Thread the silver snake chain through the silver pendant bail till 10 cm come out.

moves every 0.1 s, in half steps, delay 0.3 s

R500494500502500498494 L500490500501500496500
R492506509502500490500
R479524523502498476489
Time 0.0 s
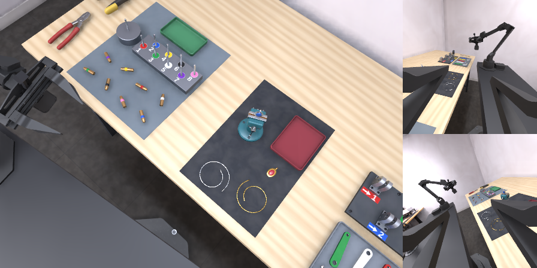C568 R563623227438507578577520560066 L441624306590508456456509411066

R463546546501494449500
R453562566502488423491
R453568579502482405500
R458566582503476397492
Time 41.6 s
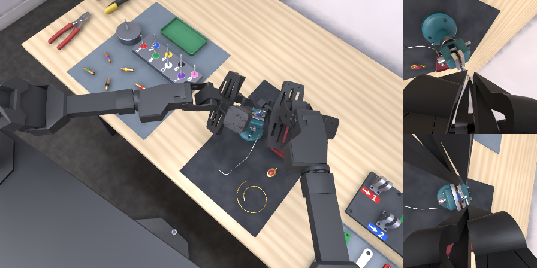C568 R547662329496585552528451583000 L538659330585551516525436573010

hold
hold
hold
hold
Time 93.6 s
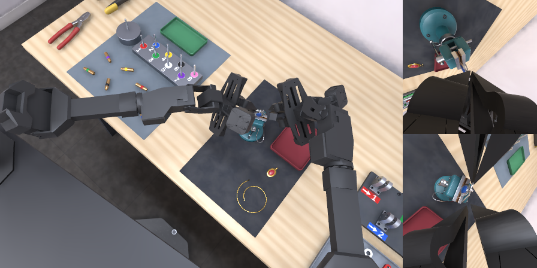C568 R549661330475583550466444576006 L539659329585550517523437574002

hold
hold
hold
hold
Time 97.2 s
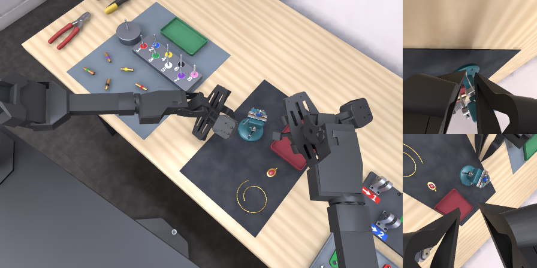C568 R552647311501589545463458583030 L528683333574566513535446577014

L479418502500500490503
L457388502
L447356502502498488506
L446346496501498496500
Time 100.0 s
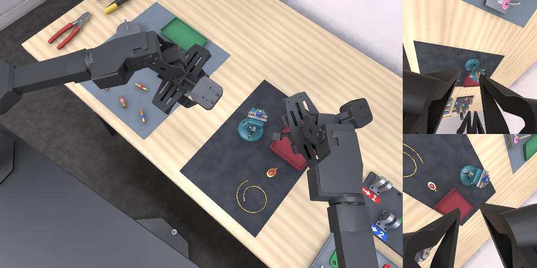C568 R552647311501589545463458583030 L504644327548588506552466579030

hold
hold
hold
hold
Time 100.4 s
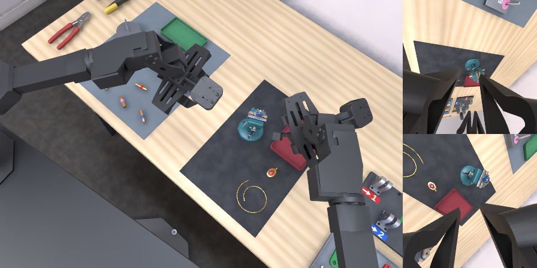C568 R552647311501589545463458583030 L504644327548588506552466579030

done
